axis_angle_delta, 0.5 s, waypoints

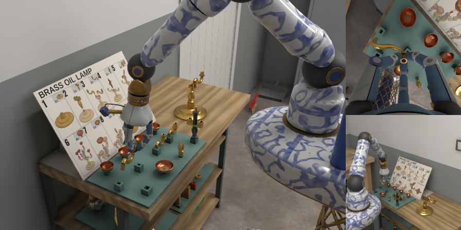R 467 320 115, 9 9 -99, 28 -96 -6, 10, tips 0 -12 146, 11 7 146, -12 8 147. Base. Camera -131 945 712, 51 -70 -49, -80 -59 1

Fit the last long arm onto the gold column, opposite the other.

position: 0.9 -4.2 2.7; rotation: 0.06 -0.49 0.87 21.8; gripper: 0.0; thumb: 0.0 1.8 -1.0; index: -2.2 -1.2 -1.6; middle: 2.3 -1.4 -1.7
base: 0.0 0.0 0.0
